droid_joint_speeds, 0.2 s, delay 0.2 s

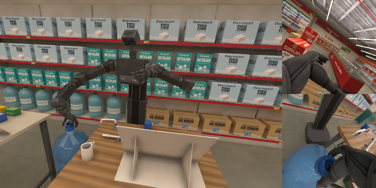R joints 67 34 -90 47 105 -78 -122, 547 -291 23, 16 -20 -97, -62 74 -26, 74, tips 13 -4 105, 20 83 105, 5 83 106, -8 34 56, -18 33 50. L joints 16 70 -6 144 30 -43 130, 473 183 451, 51 -84 -17, -86 -49 -13, 81, tips 13 10 103, 18 -89 104, 3 -89 105, -11 -90 102, -24 -88 86. Torso joints 783. Base. Camera 1191 487 574, -90 -31 -30, -34 94 5

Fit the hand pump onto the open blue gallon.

[0.08, -0.03, -0.24, -0.04, 0.19, 0.07, -0.08, 0.26, 0.001, 0.017, 0.001, 0.000, -0.023, 0.000, 0.000, -0.016, 0.000, 0.000, 0.000, 0.000, 0.000, 0.000, 0.000, 0.01, 0.00, 0.00, 0.00, 0.00, 0.00, 0.00, 0.00, 0.000, 0.000, 0.000, 0.000, 0.000, 0.000, 0.000, 0.000, 0.000, 0.000, 0.000, 0.000, 0.000, 0.000, 0.000, -0.001, 0.000, 0.000, 0.00]
